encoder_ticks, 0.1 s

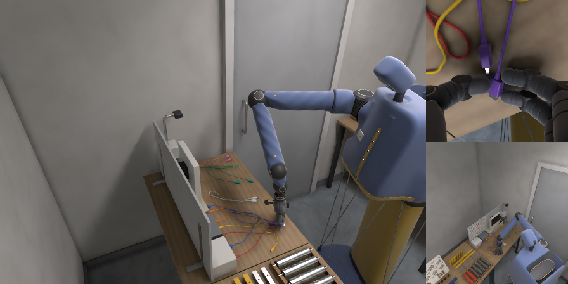R joints 93 15 -126 115 -50 -9 -66, 548 41 14, -5 11 -99, -34 -94 -8, 13, tips 0 -20 160, 15 15 160, -15 16 160. Torso joints 795. Base. Camera 974 1208 1389, -4 -83 -56, -100 7 -3
3105,2214,620,3353,1475,1947,1299,13,0,-20,160,15,15,160,-15,16,160,795,0,0,2048

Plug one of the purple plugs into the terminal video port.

3101,2212,619,3348,1476,1947,1297,14,0,-21,162,15,15,161,-15,15,160,794,0,0,2048
